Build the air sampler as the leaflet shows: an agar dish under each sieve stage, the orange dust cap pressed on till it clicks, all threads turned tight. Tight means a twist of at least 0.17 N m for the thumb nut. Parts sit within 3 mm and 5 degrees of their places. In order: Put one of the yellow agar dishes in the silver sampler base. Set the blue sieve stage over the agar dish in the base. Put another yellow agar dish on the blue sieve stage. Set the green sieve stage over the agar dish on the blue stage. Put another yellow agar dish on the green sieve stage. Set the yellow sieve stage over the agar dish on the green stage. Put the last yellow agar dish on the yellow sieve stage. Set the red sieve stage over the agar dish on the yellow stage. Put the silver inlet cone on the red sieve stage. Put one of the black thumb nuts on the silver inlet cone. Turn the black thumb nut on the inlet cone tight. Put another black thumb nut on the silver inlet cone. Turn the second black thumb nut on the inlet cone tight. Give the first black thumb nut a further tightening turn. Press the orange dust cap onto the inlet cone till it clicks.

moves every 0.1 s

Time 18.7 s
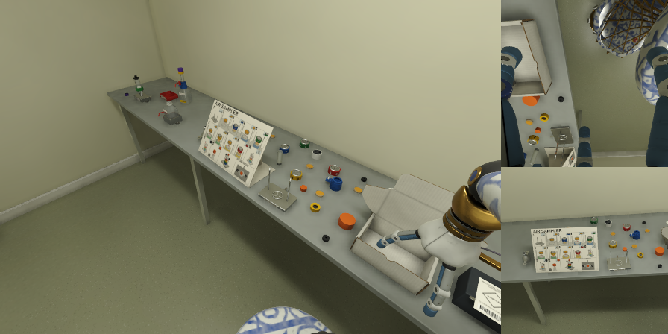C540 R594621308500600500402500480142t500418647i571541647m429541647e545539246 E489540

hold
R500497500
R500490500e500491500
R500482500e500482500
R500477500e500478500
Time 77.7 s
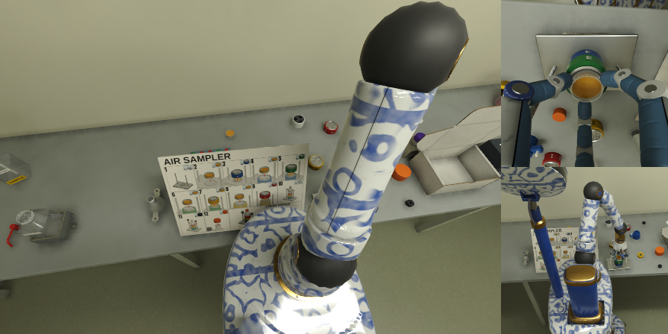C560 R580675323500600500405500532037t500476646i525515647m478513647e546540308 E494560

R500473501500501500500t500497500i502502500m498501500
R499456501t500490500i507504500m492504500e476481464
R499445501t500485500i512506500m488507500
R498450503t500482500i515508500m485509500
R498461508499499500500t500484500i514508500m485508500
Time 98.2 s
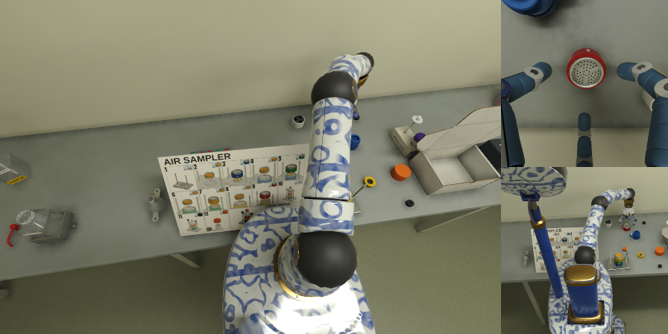C560 R591679411500600500406500535083t500451646i543525646m457525646e548590347 E494560

R499516497
R499519498t500505500i496497500m504498500
R499517499t500505500i496498500m504498500
R499514499t500505500i496498500m504498500
R500510499t500505500i496498500m504498500
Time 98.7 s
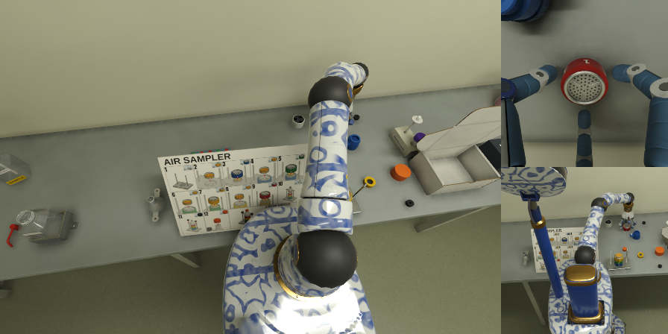C560 R590688410500600500406500535069t500458646i537521646m462522646e548594348 E494560

Rt500504500i496498500m504498500
R500501500t500504500i496498500m504498500
Rt500504500i496498500m504498500
Rt500504500i496498500m504498500
R500500500t500504500i496498500m504498500
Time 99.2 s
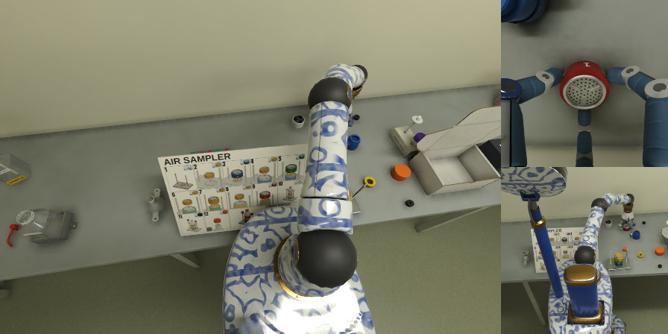C560 R590690410500600500406500535057t500464646i532518646m468519646e548595349 E494560

Rt500504500i496498500m504498500
Rt500501500i499499500m501499500
Rt500504499i495497499m505497499
Rt500507498i491494497m510494497
Rt500509497i489493496m512493496
R500499499
R498491495t500508498i489495497m510494497
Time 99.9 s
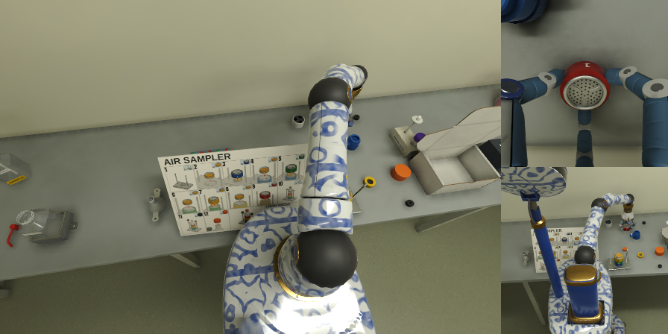C560 R590690410500600500406500535053t500466646i530517646m470518646e548594348 E494560

R494481488
R485475474
R477472459e469449483
R472472450499499500500
R472472446
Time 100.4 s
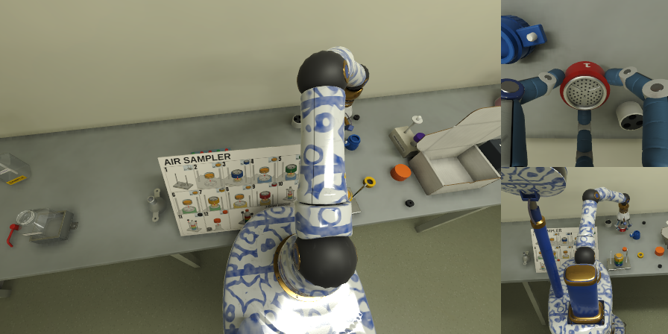C560 R581677394500600501406500535053t500466646i530517646m470517646e536572341 E494560

R475473443
R480473442e481456462
R486472441e486459459
R493472439498499500500e494461455
R501473439e501464454
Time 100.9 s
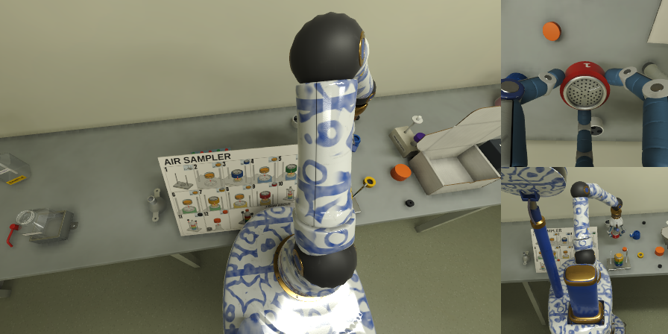C560 R572662362500600501406500534053t500466646i530517646m470517646e528546318 E494560

R507474439e506467450
R512474439e511471447
R515476440e515475445
R514484446e517482450
R511494457e515489462
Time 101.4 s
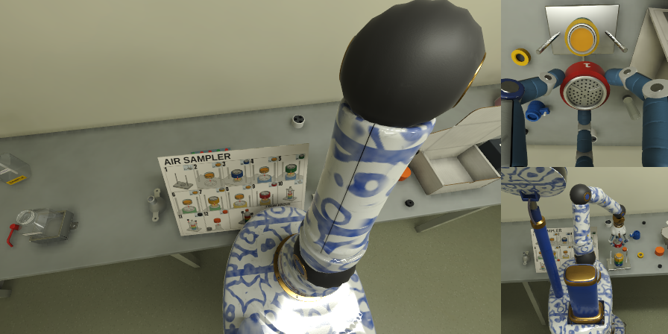C560 R578650330500600501406499534053t500466646i530517646m470517646e535531289 E494560

R507507475e506498491
R504515490e497504517
R502512498
hold
hold
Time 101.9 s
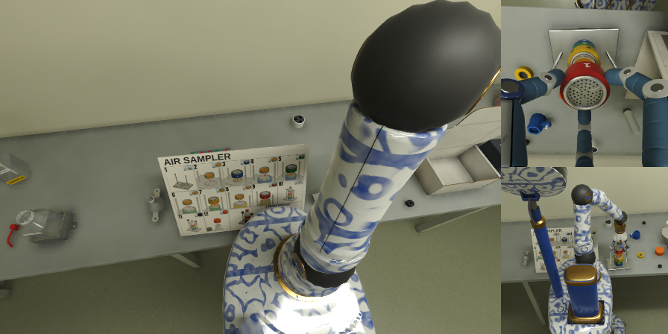C560 R580655322500600500406500534053t500466646i530517646m470517646e536532289 E494560

hold
R500507500
R501515500
R501519501
R500520500
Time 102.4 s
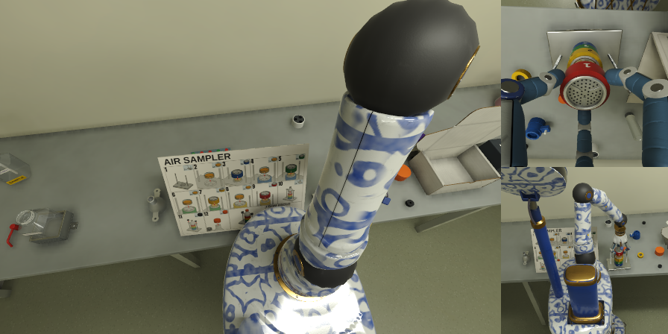C560 R580660323500600499406500534053t500466646i530517646m470517646e536534296 E494560

R500517499
R500513500
R500510500
R500507500
R500505499
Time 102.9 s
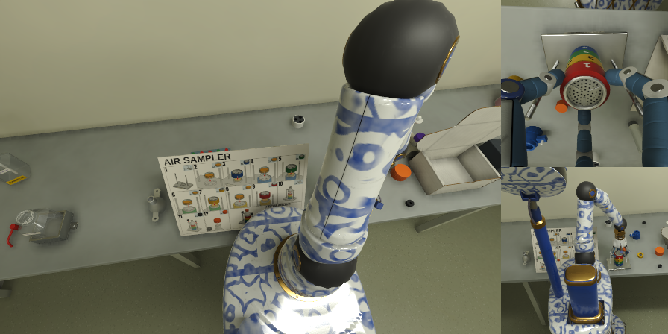C560 R580667323500600500406500534053t500466646i530517646m470517646e539537304 E494560

R500504500
R500502500
hold
hold
R500500500
hold
hold
hold
R500500500
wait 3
Rt500506498i493496498m507496498
Rt500502500i498499500m502499500
Rt500499500i501500500m499500500
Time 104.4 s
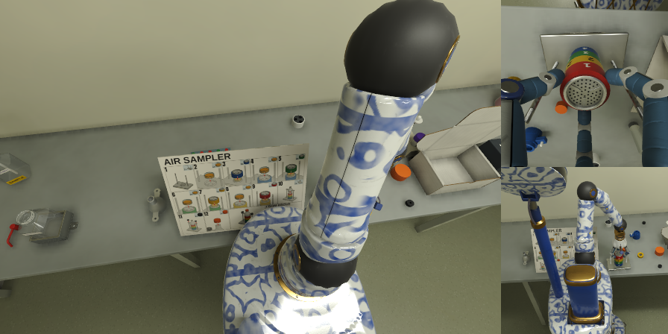C560 R580668323500600500406500534054t500466646i530518646m469518646e540537304 E494560

R500498500t500498500i501501500m499501500
R500487501t500498500i502501500m498501500
R500474501t500498500i502501500m498501500
R499457500501499500500t500496500i503502500m497501500
R499444501m498501500
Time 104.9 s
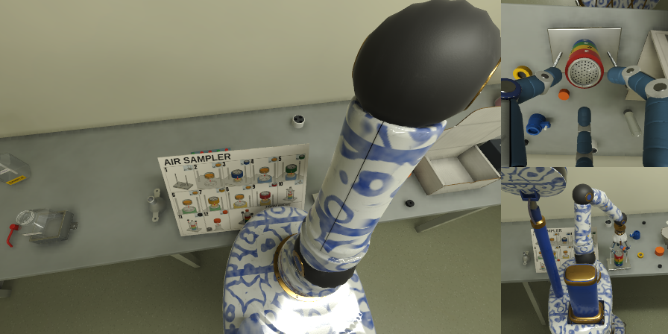C560 R580653323500600501406500533061t500462646i533519646m466519646e537532291 E494560

R496440500499501501500t500497500m498501500e532488411
R495441502498502501500e540499417
R487444506499505499500m499501500e526505441
R473452511500508499500i501500500
R458464518499510500500
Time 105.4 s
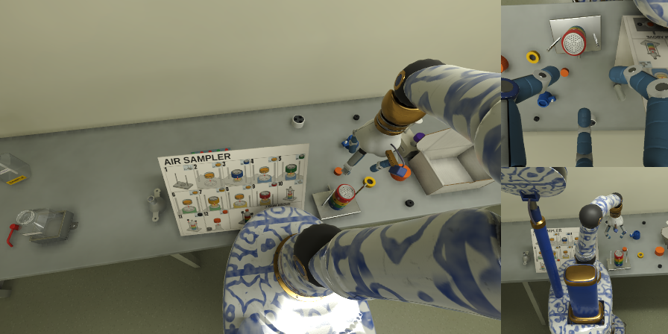C560 R571625327501600501409500542064t500460646i535520646m465520646e551531254 E494560

R449475522499511501500
R443485525500511501500
R441492525500512501500
R439495524500513501500
R438496524500514501500
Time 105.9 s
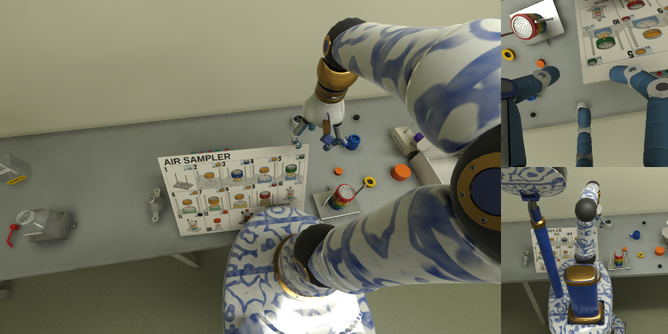C560 R540618340502600500421501562065t500460646i535520646m465520646e545529261 E494560

R438496522500514502500
R437496519500514502500
R436496515501515501500
R436496510501515501500
R435496505500515502500
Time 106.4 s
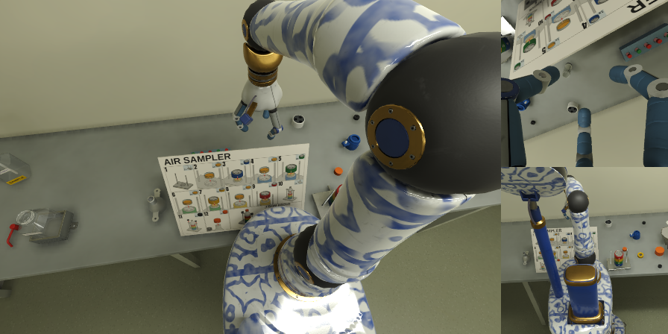C560 R506615348501600500441501581065t500460646i535520646m465520646e534529274 E494560

R434496501500516502500
R434496496500516501500
R435496491500515501500
R435496487500515501500
R437497483500515501500
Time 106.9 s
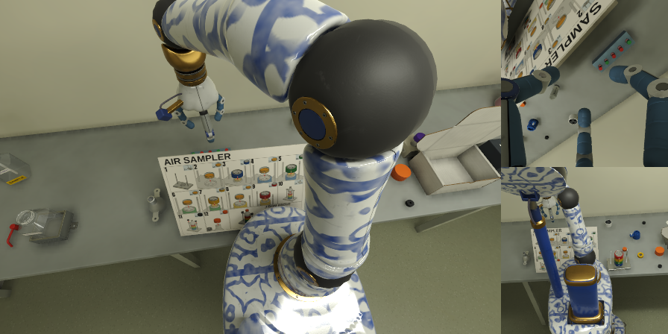C560 R471613344501600500468500595065t500460646i535520646m465520646e522531283 E494560

R438497479500514501500
R439496476500514501500e471508502
R440497474500513501500
R440498473500512501500
R441503474500512501500
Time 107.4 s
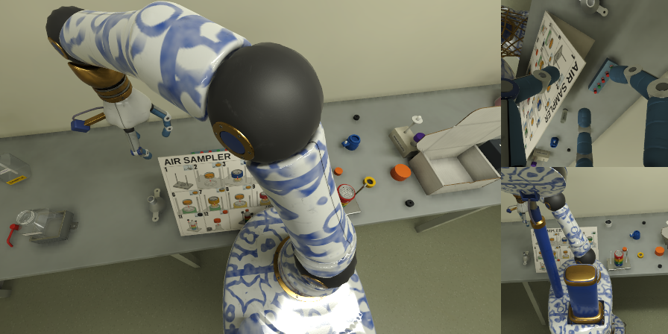C560 R438611331501600500492500600065t500460646i535520646m465520646e505537285 E494560

R444511475500511501500
R452523478500510501500
R464535484500508501500
R478547491500505502500
R489556495500503501500
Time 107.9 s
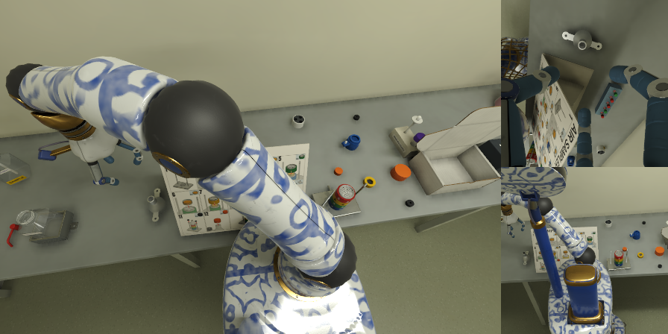C560 R418629322501600501507499600065t500460646i535520646m465520646e489546286 E494560

R496562498
R500564500
R501562501
R502559500
R501546500500500501500
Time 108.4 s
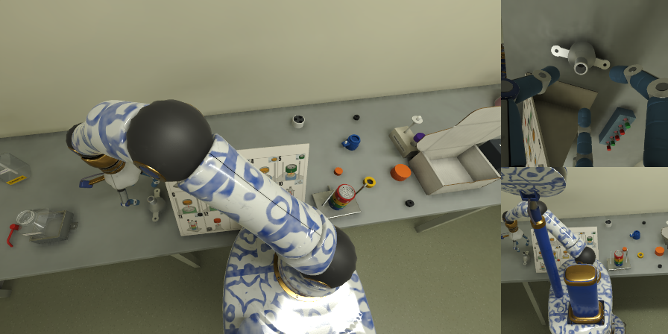C560 R417663322501600500508500600065t500460646i535520646m465520646e479556290 E494560

R501530500
R501515500
hold
hold
hold
hold
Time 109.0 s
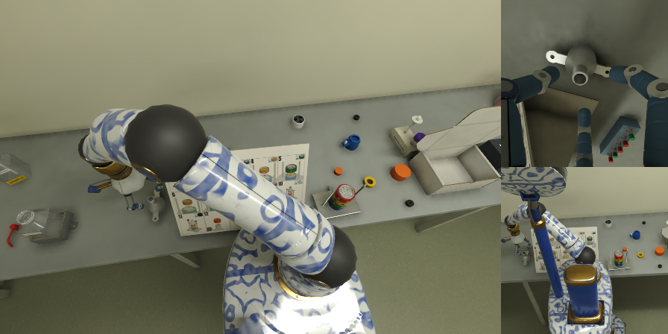C560 R417668322500600500508500600065t500460646i535520646m465520646e476559291 E494560

R502508498500508500500t500502500i498499500m502499500
R504515497500517500500t500505500i496498500m504498500
R504518498500519500500
R503517499500518500500t500505500i496498500m504498500
R501514499500512500500t500505500i496498500m504498500
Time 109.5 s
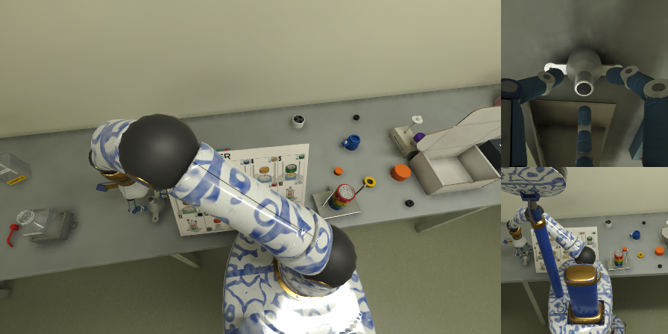C560 R418676321500600500536500593055t500465646i531518646m469518646e473562290 E494560

R500509500t500505500i496498500m504498500
R500504500500501501500t500505500i496498500m504498500
Rt500505500i496498500m504498500
R500500500500500500500t500504500i496498500m504498500
Rt500504500i496498500m504498500
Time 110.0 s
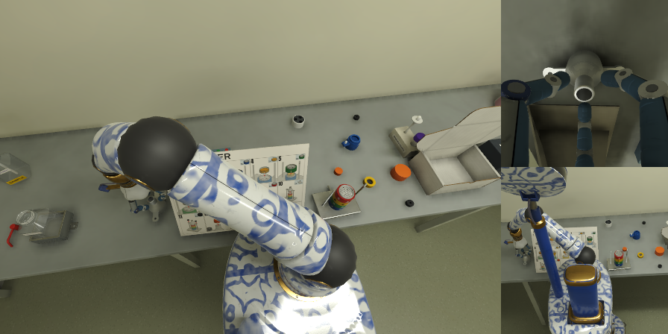C560 R418678321500600500538500593041t500473646i525515646m475515646e473563290 E494560

Rt500504500i496498500m504498500
Rt500504500i496498500m504498500
Rt500504500i496498500m504497500
Rt500504500i496498500
Rt500504500i496498500m504497500
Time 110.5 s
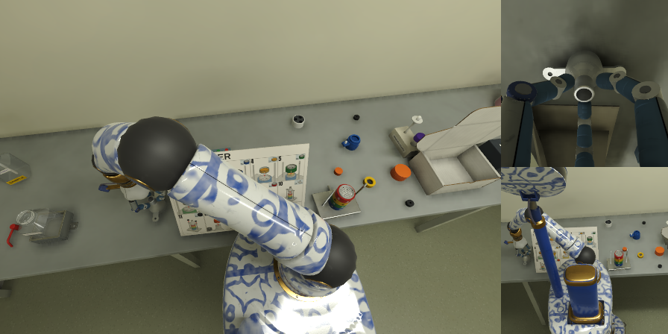C560 R418678321500600500538500593029t500479646i520512646m480512646e472563290 E494560

Rt500504500i496498500m504498500
Rt500504500i496497500m504498500
Rt500505500i496497500m504498500
Rt500499500i496497500m500499500
Rt500501500i499500500m501499500
Rt500507497i493496496m508495496
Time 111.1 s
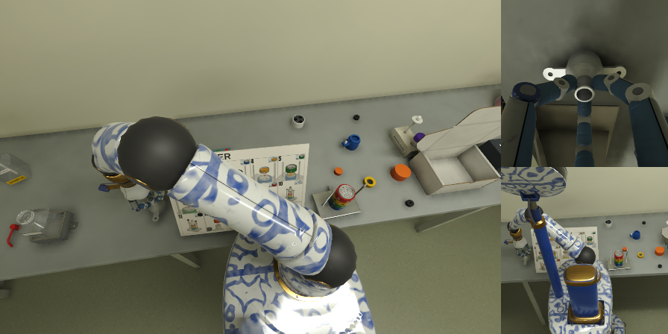C560 R418678321500600500538500593022t500482647i516509647m483510647e472563290 E494560

Rt500513494i487492492m515491492
R501498500
R501486500t500510495i488493494
R500471500i488494494
R500454500t500510495i487494493
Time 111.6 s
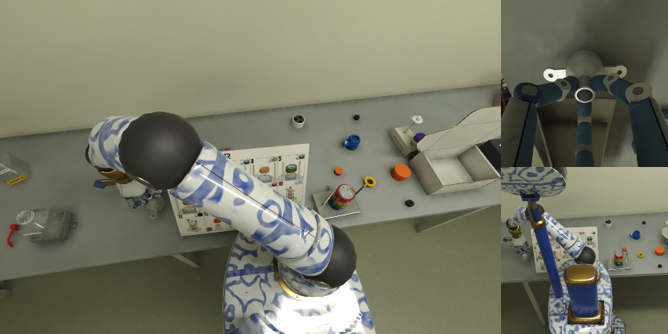C560 R419670321500600500538500593019t500484646i515508646m484510646e475560289 E494560

R500441500t500512494i485493492m516491491
R500435500t500513494i484492491m518489490
R500433500t500514493i483491490m519489489
R499433500
R500434500
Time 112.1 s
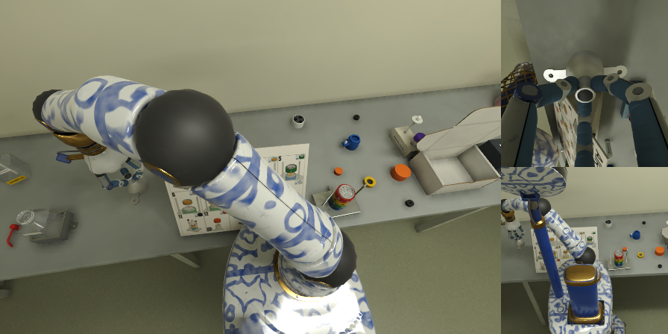C560 R418634321499600500538500593018t500485646i515508646m484510646e486548284 E494560

R502436501500499499500
R505438503500497499500
R515447507499494500500
R528456513499491500500
R543467519500489499500
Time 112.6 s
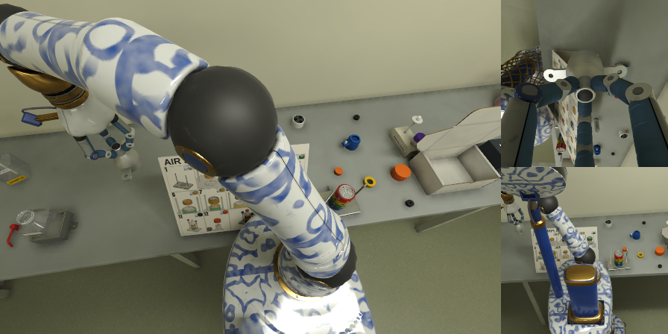C560 R428605325499600500528500596018t500485646i515508646m484510646e496541284 E494560

R554478524500487499500
R559490527500485500500
R560497527500484500500
R561500526500483499500i482492490
R561501526500482499500
